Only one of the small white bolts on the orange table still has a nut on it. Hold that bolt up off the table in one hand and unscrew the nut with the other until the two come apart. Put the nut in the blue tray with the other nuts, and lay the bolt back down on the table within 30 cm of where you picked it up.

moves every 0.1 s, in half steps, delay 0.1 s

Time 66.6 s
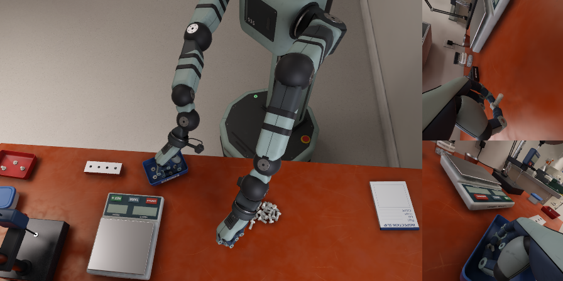C559 R452751368507594466408493461003t515527590i515549592m505537557r492535550e476696464 L498744312517593468588500548002t516472590i516452591m505462553r491464547e539657388

Rt500502499i500497498
Ri500497499
R501500506500502500500t500501500i500499500
Rt500500501i500501500
R501498506500502500500t500499501e506504499
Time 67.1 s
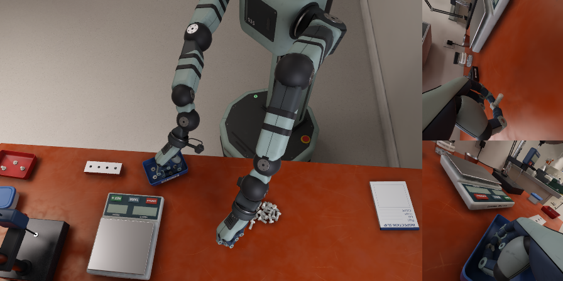C559 R452751368507594466408493462004t515527590i515549592m505537557r492535550e477696464 L498744311518593468588500548002t516472590i516452591m505462553r491464547e539657388

Rt500498500e503504500
R501500506500502500500t500498500i500501500
R501498506t500496501i500503500
R503492507t500496501
R501482506500496500500t500496501
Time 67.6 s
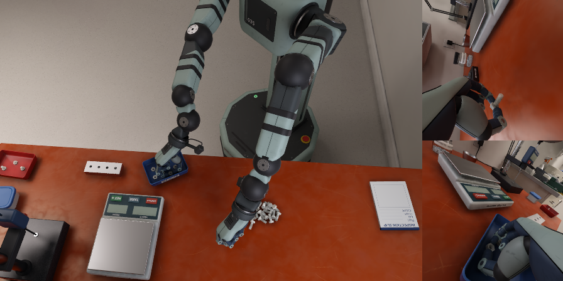C559 R452751368507594466407493463007t515525590i515552592m505537557r492535550e477696464 L498744311518593468588500548002t516472590i516452591m505462553r491464547e539657388

R501468506t500499500i500502500m500500501r500500501e485492504
R503454507t500501500m500499503r500499503 L500498503
R506448516m500499504r500499504 L500504503
R509444528t499502500m500500504r500499504 L500510503
R515442542 L500516503
